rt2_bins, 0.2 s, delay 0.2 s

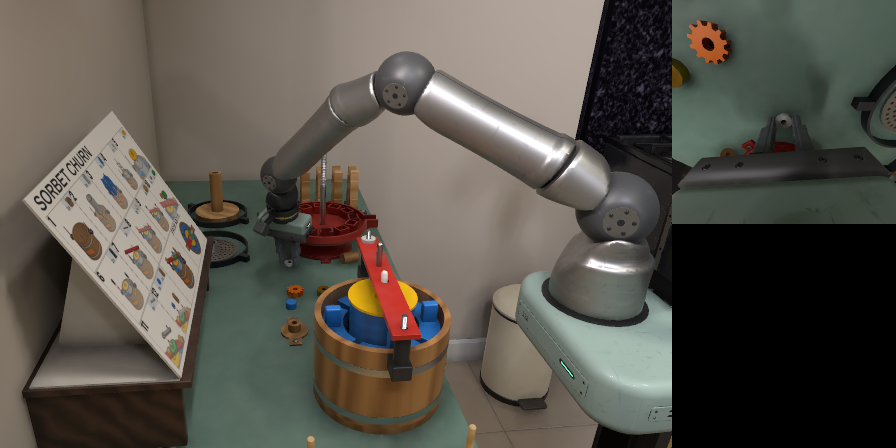R 518 -410 22, -10 -18 -98, 87 -50 0, 23. Base. Camera 596 734 632, -14 -90 -41, -99 14 3

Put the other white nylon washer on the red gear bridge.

0 124 149 156 128 128 128 252 128 128 128
